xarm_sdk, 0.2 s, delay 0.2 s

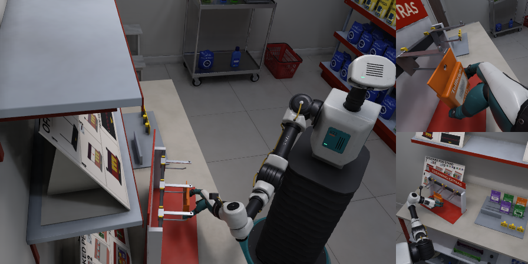R 589 -377 122, 41 -68 -61, -86 -51 0, 83, tips 14 -1 125, 23 97 126, 6 97 125, -10 43 57, -22 42 52. Base. Camera 1358 29 1226, -68 -35 -65, -53 84 10
arm.set_servo_cartesian([589.0, -377.4, 121.9, 180.0, -52.5, -59.2])
arm.set_gripper_position(732)
arm.move_thumb(14.2, -1.1, 124.6)
arm.move_index(23.4, 96.5, 125.5)
arm.move_middle(5.9, 96.7, 125.5)
arm.move_ring(-9.9, 42.7, 56.7)
arm.move_little(-21.6, 41.7, 51.6)
base.move(0.0, 0.0, 0.0)

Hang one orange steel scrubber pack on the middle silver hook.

arm.set_servo_cartesian([604.3, -399.0, 117.5, 180.0, -52.5, -59.2])
arm.set_gripper_position(600)
arm.move_thumb(14.5, 5.0, 125.4)
arm.move_index(23.0, 92.9, 125.7)
arm.move_middle(5.4, 94.7, 125.4)
arm.move_ring(-10.6, 42.1, 55.8)
arm.move_little(-21.9, 41.6, 51.9)
